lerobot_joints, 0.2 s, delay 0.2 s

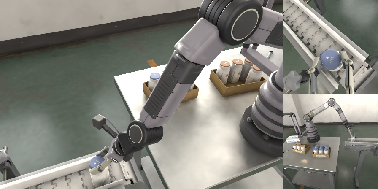R joints -4 60 91 78 -22 132, 592 -30 104, 53 -33 -78, -53 -85 0, 39. Camera 618 353 683, -27 -69 -67, -93 36 0
{"j1.pos": -4.2, "j2.pos": 60.5, "j3.pos": 91.3, "j4.pos": 78.3, "j5.pos": -22.2, "j6.pos": 132.1, "grip.pos": 42}

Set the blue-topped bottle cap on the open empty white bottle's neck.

{"j1.pos": -3.2, "j2.pos": 60.8, "j3.pos": 88.3, "j4.pos": 95.8, "j5.pos": -18.9, "j6.pos": 114.0, "grip.pos": 32}
